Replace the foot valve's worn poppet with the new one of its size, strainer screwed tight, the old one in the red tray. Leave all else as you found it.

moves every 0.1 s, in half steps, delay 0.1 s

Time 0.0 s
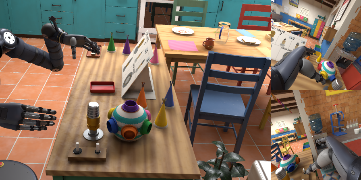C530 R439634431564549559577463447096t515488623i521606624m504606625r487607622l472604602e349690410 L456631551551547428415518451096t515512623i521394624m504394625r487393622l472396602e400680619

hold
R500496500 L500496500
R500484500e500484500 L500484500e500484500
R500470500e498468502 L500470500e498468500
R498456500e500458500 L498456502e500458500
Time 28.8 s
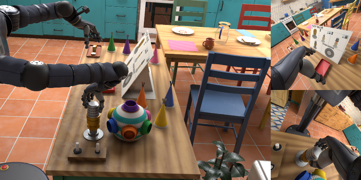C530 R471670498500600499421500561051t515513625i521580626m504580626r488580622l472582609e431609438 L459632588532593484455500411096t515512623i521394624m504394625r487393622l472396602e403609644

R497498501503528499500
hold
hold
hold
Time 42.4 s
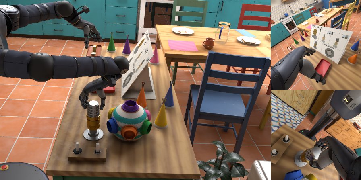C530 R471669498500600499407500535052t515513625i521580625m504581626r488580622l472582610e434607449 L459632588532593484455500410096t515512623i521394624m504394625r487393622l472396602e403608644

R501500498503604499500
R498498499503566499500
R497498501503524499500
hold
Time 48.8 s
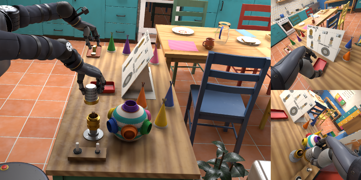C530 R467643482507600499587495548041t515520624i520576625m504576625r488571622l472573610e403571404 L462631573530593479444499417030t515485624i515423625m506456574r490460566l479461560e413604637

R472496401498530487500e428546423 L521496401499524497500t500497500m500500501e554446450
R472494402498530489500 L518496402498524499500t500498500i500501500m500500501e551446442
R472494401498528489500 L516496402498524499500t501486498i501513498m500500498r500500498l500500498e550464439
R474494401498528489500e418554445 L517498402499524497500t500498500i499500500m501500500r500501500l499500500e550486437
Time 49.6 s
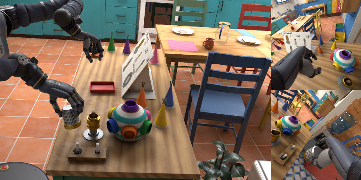C530 R455640437524597491597476507041t515520624i520577625m504576625r488571622l472573610e365594380 L469632528522592467418499442021t515478624i515428625m506456574r490460566l479461559e434594610

R473496403498528489500 L508532407499524497500e530516434
R476494408498528489500 L508546414499522497500e526526441
R478494415499526491500 L506558419496520499500e521536448
R482496427499522491500 L505568434496516499500e516550455
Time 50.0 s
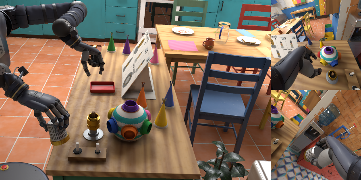C530 R450639419530594485594469489041t515520624i520577625m504576625r488571622l472573610e347606379 L470640511518592464411500455023t515479624i515427625m506456574r490460566l479461560e440599596

R484496439499518491500 L503576450498512499500
R486496450498516493500 L502576465498510499500
R488496457498512495500 L500568477499506497500
R492498474499508497500 L500558489
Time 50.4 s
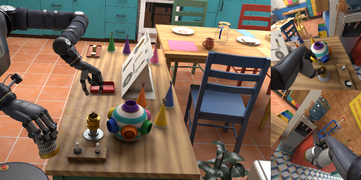C530 R447639406533592480590463477041t515520624i520576625m504576625r488571622l472573610e338613380 L471656500515591461407500464023t515480624i515427625m506456574r490460566l479461560e441610589

R497500490 L499548496500502500500
L499532497
hold
R499498502
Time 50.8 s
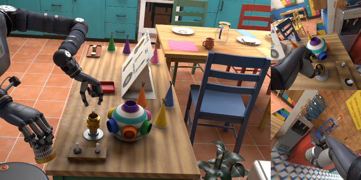C530 R446639403533592479589462475041t515520624i520576625m504576625r488571622l472573610e338613380 L471665498514591461406500465023t515480624i515427625m506456574r490460566l479461560e441615589

hold
hold
hold
L501518503t500495500i500505500e499504502
L501536503t501492499i501507499m500500499r500500499l500500499e498512499
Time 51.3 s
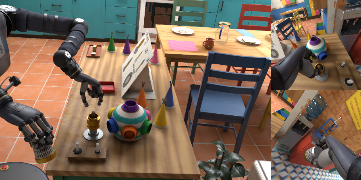C530 R446639403533592479589463475041t515520624i520576625m504576625r488571622l472573610e338613380 L471667499514591461406500465021t515479624i515428625m506456574r490460566l479461560e441615589

L500540500t500496500i500503500m499500500r499500500l501500500
L498536499t501494499i501506499m500500499
L499530502t501486496i502514496m500500497r500500497l500499498
L499522502t500498500i500502500m500500501r501500500l500499500
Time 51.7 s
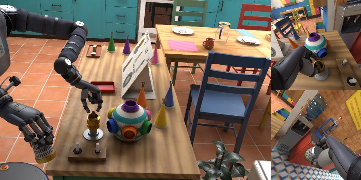C530 R446639403533592479589463475041t515520624i520576625m504576625r488571622l472573610e338613380 L471674499514591461406500465006t516469623i516438624m506457573r490460565l479461559e440619588

L499514502t499506502i498494502r500500501l500500501
Lt499509502i498491502m500500502
hold
Lt500501500i500499500
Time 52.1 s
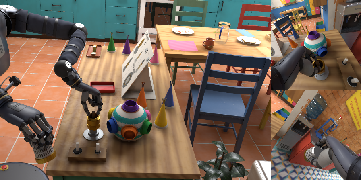C530 R446639403533592479589463475041t515520624i520576625m504576625r488571622l472573610e338613380 L471676499514591461406500465015t515475624i515432625m506457574r490460566l479461560e440620588

Lt500494500i500504500
Lt500494500
Lt500495500i500505500
Lt500496500i500505500
Lt500496500i501505500
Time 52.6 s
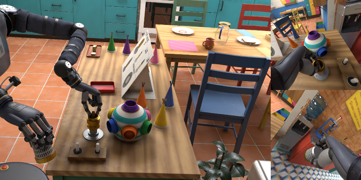C530 R446639403533592479589463475041t515520624i520576625m504576625r488571622l472573610e338613380 L471676499514591461406500465007t515469624i515437626m506457574r490460566l479461560e440620588

Lt500496500i501505500
Lt500496500i501505500
Lt500499500i500502500
Lt501493497i501507497m500500499r500500499l500500499
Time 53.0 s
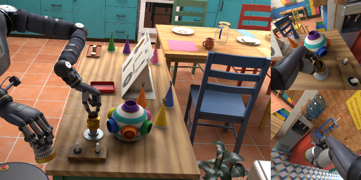C530 R446639403533592479589463475041t515520624i520576625m504576625r488571622l472573610e338613380 L471676499515591461406500465002t515466625i516441626m506457574r490460566l479461560e440620588

Lt501487495i502513495m500500497r500500497l501500497
L500496500t502483493i503516493
L500478500t501484494m500500497r500500497l501500497
L500454500i502516494m500500497r500500497e505472504
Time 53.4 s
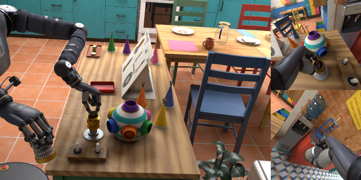C530 R446639403533592479589463475041t515520624i520576625m504576625r488571622l472573610e338613380 L471674499515591461406500465000t515464624i517442625m506457571r490460563l479461557e440619588

L500428500m500500497l500500498e507456505
L501410504t502485495m500500497r500500497l500500498e505450510
L500404519498496499500e500452523
L499408538497492497500m500500497r500499497l500499498e495452537
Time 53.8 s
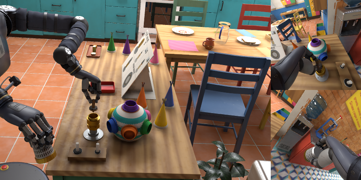C530 R446639403533592479589463475041t515520624i520576625m504576625r488571622l472573610e338613380 L471656500515591461407500464000t515464624i516442625m506456568r490460560l479461554e441609591

L498428565495488496500e486464557
L500452589493484495500m500500497r500499498l500499498e476480578
L501476603492482493500e463496589
L500494606492482493500e458502593
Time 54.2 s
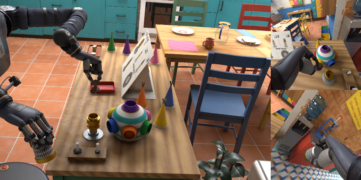C530 R446639403533592479589463475041t515520624i520576625m504576625r488571622l472573610e338613380 L471644521525587458412502452000t515464624i516442625m507456564r490459557l478459552e436604607

Rt501529492i500481496m501490497 L498502606494482494500t503484495m500499498r500499499l500499499
L498502606494484494500
L500504606493484495500
L499504608493482495500r499498499e425506583
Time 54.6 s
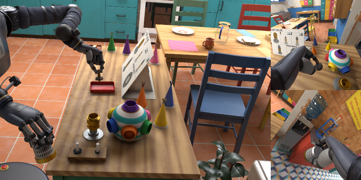C530 R446639403533592479589463475041t513520624i521576626m505576625r488571622l472573610e338614380 L472645545534584457420503441000t515464624i516442625m507455563r490458556l478458551e423607627

Re498498499 L499504608492482493500e417500576
L497504607492482493500e411502574
L498504606494482494500e411504563
L500502604494482494500e407498558
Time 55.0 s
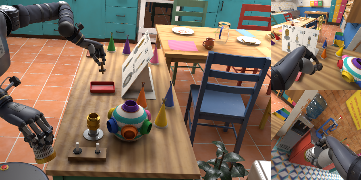C530 R446639403533592479589463475041t513520624i521576626m505576625r488571622l472573610e338614380 L472645565543580458427503431000t515464624i516442625m507455563r490457556l478458551e404607643

Rt504529492 L500512604494482494500e408496548
L499524602494482494500
L498546593492482493500
L499564580492484493500
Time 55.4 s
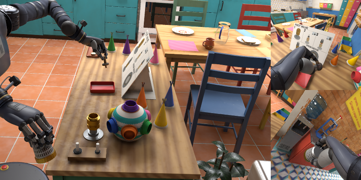C530 R446638403533592479589462475041t514520624i521576626m505576625r488571622l472573610e338614380 L473651588553575460437502422000t515464624i516442625m507455563r490457556l478458551e386607652

L499580561494484494500
L498588542493484495500
L499584527493486495500
L500576519495488496500
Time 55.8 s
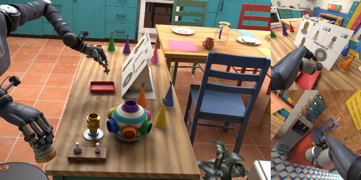C530 R446639403533592479589463475041t514520624i521576626m505576625r488571622l472573610e338614380 L473671599561570463448500415000t515464624i516442625m507455563r490457556l478458551e382611653

L500566513
L498552510
L498528506
L499508502
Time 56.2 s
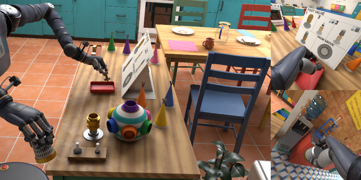C530 R446639403533592479589463475041t514520624i521576626m505576625r488571622l472573610e338614380 L473680600562570463449500414000t515464624i516442625m507455563r490457556l478458551e385614652

hold
hold
L500520500
L500542500
L500546500e520514490
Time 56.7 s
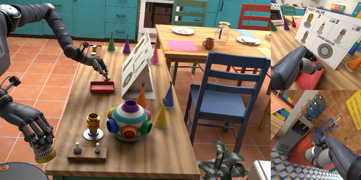C530 R446639403533592479589462475041t514520624i521576626m505576625r488571622l472573610e338614380 L473683600562570463449500414000t515464624i516442625m507455563r490457556l478458551e386616651

L500540500e520508492
L500530500e513510494
L500522500
L499512502
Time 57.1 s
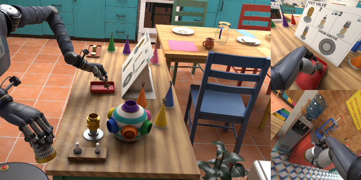C530 R446639403533592479589463475041t514520624i521576626m505576625r488571622l472573610e338613380 L473692600562570463449500414000t515464624i516442625m507455563r490457556l478458551e389618649

L500504500
hold
Rt504529492
Lt501488496i502512496
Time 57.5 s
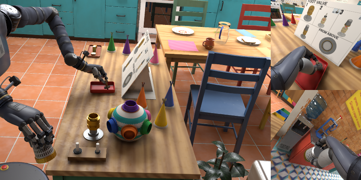C530 R446639403533592479589462475041t514520624i521576626m505576625r488571622l472573610e338613380 L473693600562570463449500414000t516464624i516442625m507455563r490457556l478458551e390618649

Lt500496499i500504499
Lt500501500i500499500
Lt500502500i500498500
Lt500503500i500497500
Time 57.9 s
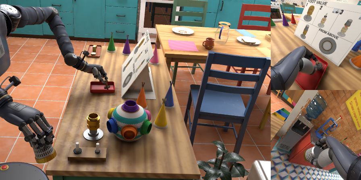C530 R446639403533592479589462475041t516520624i521576626m505576625r488571622l472573610e338613380 L473692600562570463449500414003t515466624i516441626m507455563r490457556l478458551e390618649

Lt500504500i499496500
Lt500512500i499489500m500501505r500502504l501502502
Lm500501504r500501503l500501503
Li500493500m500501508r500502507l501502506
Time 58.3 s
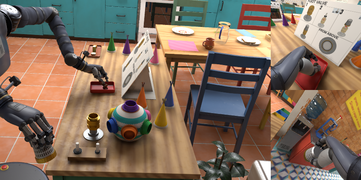C530 R446639403533592479589463475041t516520624i521576626m505576625r488571622l472573610e338613380 L473693600562570463449500414018t515476624i515431626m507456566r490458558l478460553e390618649

Lr500500504
Lm500500506r500500502l500500502
Lm500500502r500500502l500500502
L498494499m500500502
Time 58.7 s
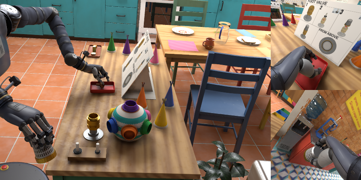C530 R446639403533592479589463475041t516520624i521576626m505576625r488571622l472573610e338613380 L473693600562570463449500414021t515479624i515428626m507457573r490459562l478460557e390618649

L497466501r500500502
L499436502500502500500r500500502l501500501
L499412502504508501500
L500400500506514502500r500501501
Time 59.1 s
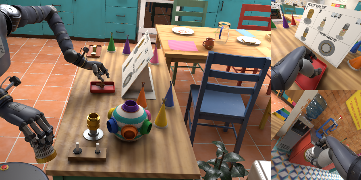C530 R446639403533592479589463475041t516520624i521576626m505576625r488571622l472573610e338613380 L473683600561570463448500415021t515479624i515428626m507457574r490459565l479461559e384613652

L502396494505516504500
L501398485505516504500
L500406466505516504500
L497418444505518504500
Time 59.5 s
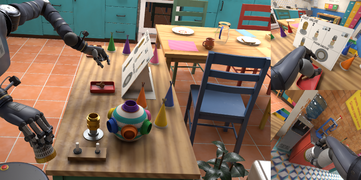C530 R446638403533592479589462475041t516520624i521576626m505576625r488571622l472573610e338613380 L473658596554574459437502422021t515479624i515428626m507457574r490460566l479461559e378607654

L494440421507518505500
L494462406507516505500e567498484
L494482400505516504500
L494494398505518504500
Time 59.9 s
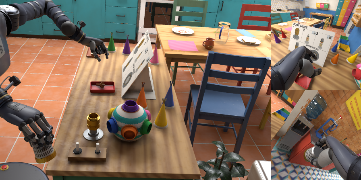C530 R446639403533592479589463475041t516520624i521576626m505576625r488571622l472573610e338614380 L471649580547577456429504430021t515479624i515428626m507457574r490460566l479461559e390607650

L493500395505518504500
L491500395506516502500
L491500397505516504500e593502438
Rt501529491i498481495e498500499 L493498395505516504500
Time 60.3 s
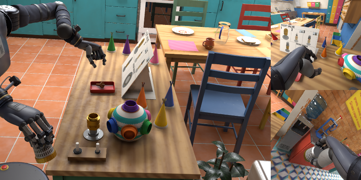C530 R446638404533592479589462475041t516520624i521576626m505576625r488571622l472573610e338614380 L469649557539580454420504440021t515479624i515428626m507457574r490460566l479461559e410609639

L493498395507516505500
L491498397507518505500
L491500397505518504500
L493500397505516504500
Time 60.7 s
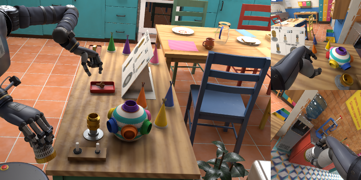C530 R446639403533592479589462475041t515520624i520576625m504576625r488571622l472573610e338613380 L466649534530583454413504451021t515479624i515428626m507457574r490460566l479461559e427609621

L493500395505516504500e557496408
L491498395505518504500e549488407
L491498397505518504500e540492408
L491498397506516502500e534494406
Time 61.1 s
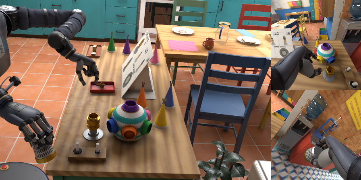C530 R446639403533592479589463475041t515520624i520576625m504576625r488571622l472573610e338613380 L464649510521586454407503463021t515479624i515428626m507457574r490460566l479461559e438608601

L493498397506516502500
L493502397505516504500
L493512397505516504500e513504411
L491526401505518504500e507504411
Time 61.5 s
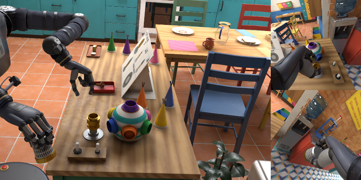C530 R446639403533592479589463475041t515520624i520576625m504576625r488571622l472573610e338613380 L462649487513589456403502475021t515479624i515428626m507457574r490460566l479461559e443608579

L493548414505518504500
L494566430505516504500
L497576450
L498578470500504500500e492540469
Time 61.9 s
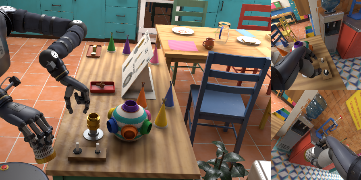C530 R446639403533592479589463475041t515520624i520576625m504576625r488571622l472573610e338614380 L460661469505591459401500487021t515479624i515428626m507457574r490460566l479461559e442615565

L498572482e492534480
L497562490e492532487
L498552493
L499540496
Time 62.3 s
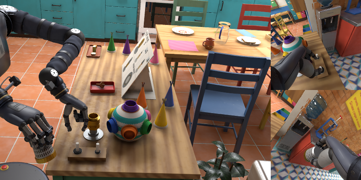C530 R446638403533592479589462475041t515520624i520576625m504576625r488571622l472573610e338613380 L459676465505591459401500488021t515479624i515428626m507457574r490460566l479461559e440622561

L499520497
L500506500
hold
hold
